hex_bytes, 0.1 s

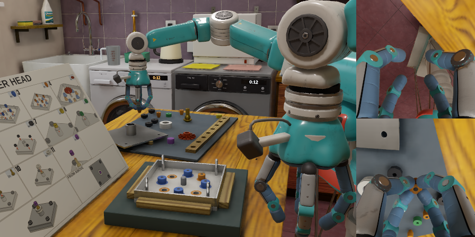R -135 307 1245, 0 100 -1, -2 1 100, 9, tips 0 -11 121, 11 0 122, 0 12 121, -12 0 122. L 146 237 404, -1 100 0, -96 -1 27, 38, tips 0 25 123, 25 0 123, 0 -26 123, -25 0 123. Base. Camera 383, 0 27 96, 100 1 0

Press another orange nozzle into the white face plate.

7CC71777E80180181DFFF800800800800800800800800800800800800800800800800800800B2C800800800800800800800800800800800800800800800
